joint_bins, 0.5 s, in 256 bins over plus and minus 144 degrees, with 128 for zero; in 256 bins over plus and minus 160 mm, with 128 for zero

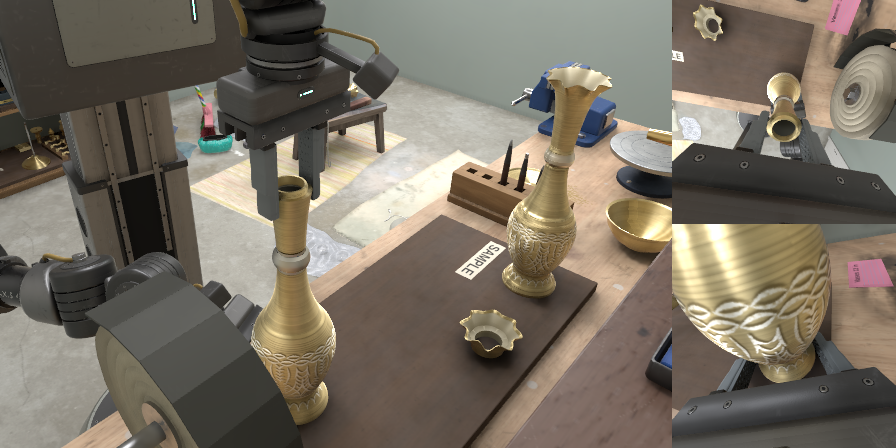R joints 11 10 -33 105 -14 -43 -159, 561 -19 34, 73 51 -45, 57 -82 0, 76. L joints 127 -11 -128 73 -55 47 9, 562 -18 302, 0 0 -100, 21 -98 0, 41. Torso joints 823. Camera 984 -256 596, -68 47 -56, 56 83 2

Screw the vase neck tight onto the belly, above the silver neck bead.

128 128 128 128 128 128 128 154 128 128 127 128 129 128 75 77 128
